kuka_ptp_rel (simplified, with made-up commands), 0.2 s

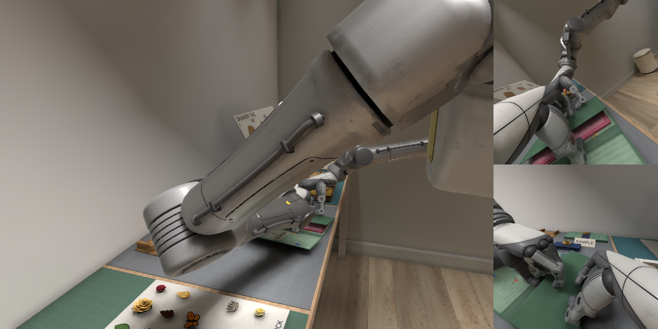R joints -8 57 -23 120 61 -34 27, 460 -296 15, -6 56 -83, 98 18 5, 12, tips 16 31 122, 18 71 124, 7 47 80, -11 44 71. L joints 50 16 -89 95 23 -21 30, 444 -237 17, 4 -37 -93, -10 92 -37, 27, tips 15 -21 122, 16 -81 123, 7 -47 81, -11 -43 71. Torso joints 783. Camera 97 542 426, 55 -79 -27, -83 -56 -4

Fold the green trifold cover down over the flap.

R: GRIP(11.6)
L: GRIP(28.3)
L: SET_thumb({thumb_x -0.1, thumb_y 0.7, thumb_z -1.0})
